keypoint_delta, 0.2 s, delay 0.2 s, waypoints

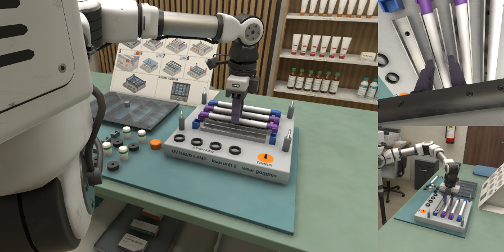R 133 311 628, 1 100 0, 37 -1 93, 27. Base. Camera 394, 0 48 88, 100 -1 0

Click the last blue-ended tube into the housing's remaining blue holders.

R502494500499500498498501498 B500500500
